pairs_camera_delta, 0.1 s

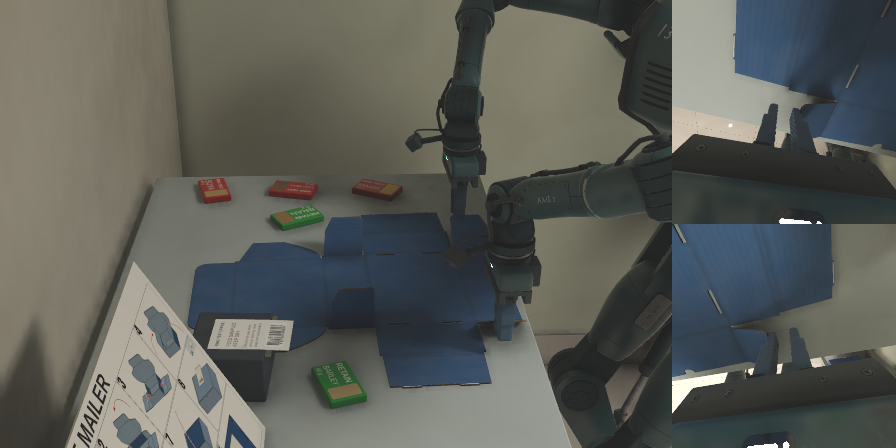R 225 -26 1817, 2 87 49, -6 -48 87, 17. L 249 154 1465, 0 90 44, -5 -44 90, 18. Base. Camera 850, -1 -89 -45

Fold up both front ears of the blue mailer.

R: position x=+1 y=+0 z=-29 rotation rx=-1.3 ry=-0.3 rz=+0.1 grip=+2 | L: position x=-2 y=-25 z=+18 rotation rx=+1.8 ry=+0.5 rz=+0.0 grip=+2
